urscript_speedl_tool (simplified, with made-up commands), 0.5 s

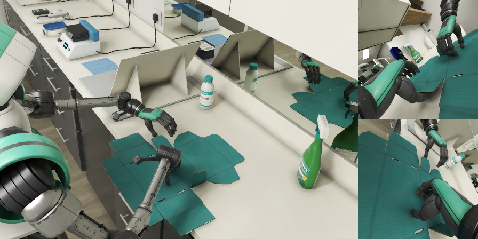R 4 938 968, 11 99 2, -6 -1 100, 43, tips 15 17 125, 21 75 125, 4 76 125, -12 77 122, -28 79 109. L -14 913 1177, 55 78 -30, -69 63 36, 62, tips 15 -8 124, 21 -85 125, 4 -85 125, -12 -86 122, -27 -88 109. Base. Camera 956, 3 58 82, 100 -5 0

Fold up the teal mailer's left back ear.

right: speedl(in_tool([0.000, 0.000, 0.000, 0.00, 0.00, 0.00]), a=5)
right: rq_move(139)
right: set_thumb([0.000, 0.000, 0.000])
right: set_index([0.002, 0.004, 0.001])
right: set_middle([0.000, 0.000, 0.000])
right: set_ring([0.000, 0.000, 0.000])
right: set_little([0.000, 0.000, 0.000])
left: speedl(in_tool([0.012, -0.024, 0.005, -0.08, 0.02, 0.05]), a=5)
left: rq_move(113)
left: set_thumb([-0.001, -0.016, 0.000])
left: set_index([0.000, 0.011, 0.000])
left: set_middle([0.000, 0.005, 0.000])
left: set_ring([0.000, 0.013, 0.000])
left: set_little([0.000, 0.014, 0.000])
set_base([0.000, 0.000, 0.000])
